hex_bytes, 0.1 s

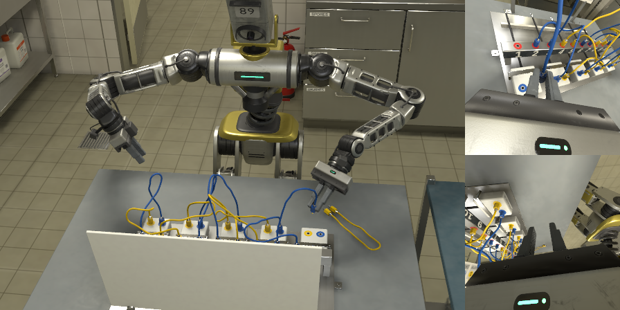R -323 1039 1506, 48 88 2, -3 -1 100, 28. L 199 1094 1308, -56 55 -62, -80 -17 57, 14. Base. Camera 1240, -2 57 82, 100 4 0

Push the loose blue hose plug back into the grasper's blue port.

800800800800800800BE478179D8227F58708BBFF0800800800
